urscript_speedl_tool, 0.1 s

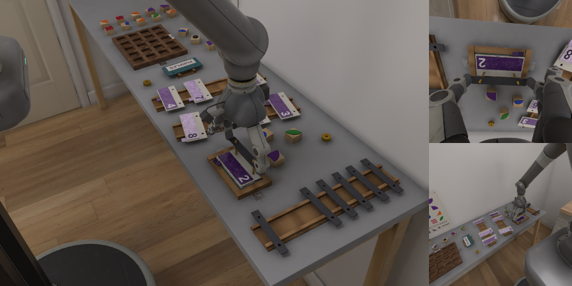R 24 656 726, -1 100 2, -48 -2 88, 114, tips 0 -72 176, 30 103 174, 0 66 178, -30 95 176. Camera 723, -4 66 75, 100 7 0

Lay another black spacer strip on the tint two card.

speedl(in_tool([-0.002, 0.000, 0.004, 0.00, 0.00, -0.05]), a=5)
rq_move(88)
set_thumb([0.000, 0.000, 0.000])
set_index([0.000, 0.000, 0.000])
set_middle([0.000, 0.000, 0.000])
set_ring([0.000, 0.000, 0.000])
